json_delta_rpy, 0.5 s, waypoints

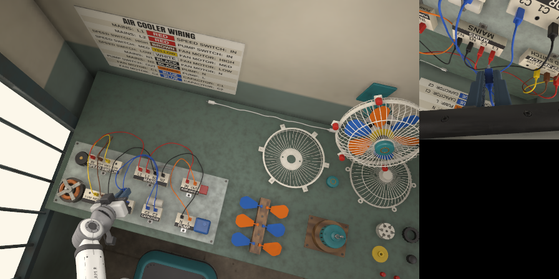R 486 190 152, 64 -7 -76, -29 90 -33, 11. Base. Camera 436 -116 1255, 26 6 -96, 24 -97 0

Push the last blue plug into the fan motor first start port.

{"arm": {"position": {"x": -61.8, "y": 39.0, "z": -20.2}, "rotation": {"roll": 15.8, "pitch": 6.4, "yaw": -12.3}, "grip": 0.00}}
